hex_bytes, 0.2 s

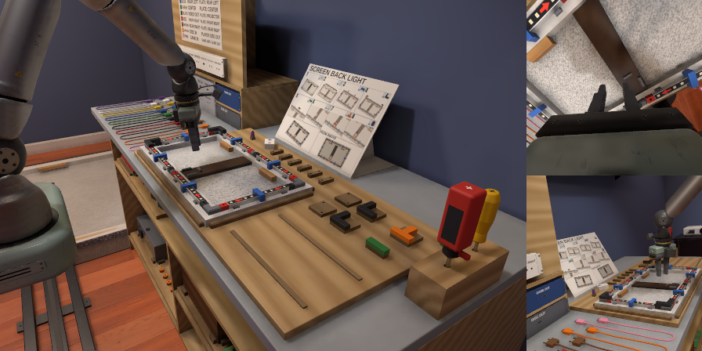R -198 401 1037, 10 100 1, 6 0 -100, 30. Camera 502, 0 44 90, 100 0 0

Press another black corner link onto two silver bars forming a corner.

A159FB81E7E47E79B5BAD
